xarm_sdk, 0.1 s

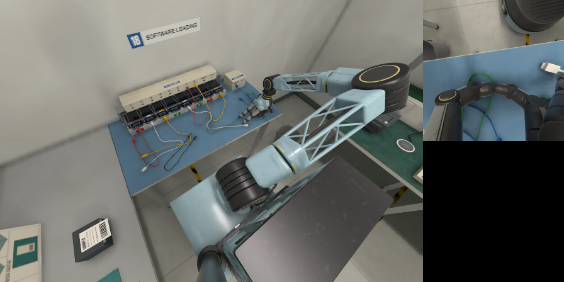R 404 -522 805, 2 7 -100, 25 97 7, 0, tips 0 -12 158, 30 125 157, 0 8 161, -30 121 160. Base. Camera -3 163 1630, 44 -31 -85, -57 -82 0
arm.set_servo_cartesian([404.4, -522.1, 804.8, 175.8, 0.2, 165.6])
arm.set_gripper_position(0)
arm.move_thumb(0.0, -11.7, 158.1)
arm.move_index(30.3, 124.9, 156.6)
arm.move_middle(0.0, 8.3, 160.9)
arm.move_ring(-30.3, 121.4, 159.9)
base.move(0.0, 0.0, 0.0)

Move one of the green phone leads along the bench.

arm.set_servo_cartesian([404.4, -522.1, 804.6, 175.8, 0.2, 165.6])
arm.move_thumb(0.0, -1.7, 151.2)
arm.move_index(30.3, 117.8, 162.6)
arm.move_middle(0.0, -10.7, 148.9)
arm.move_ring(-30.3, 119.5, 161.9)
base.move(0.1, 0.0, 0.0)
